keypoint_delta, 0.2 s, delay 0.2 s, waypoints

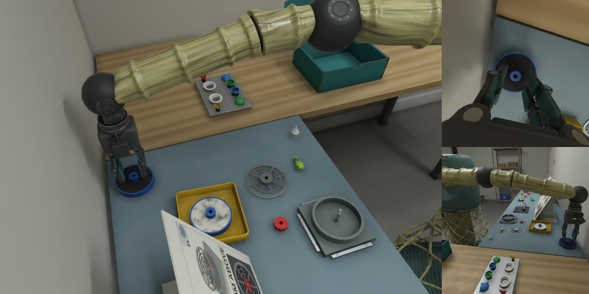R -243 634 532, 0 100 0, 96 0 28, 41. Camera 696, -2 73 69, 100 3 0

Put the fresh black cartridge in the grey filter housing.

R499514501503500502494501499
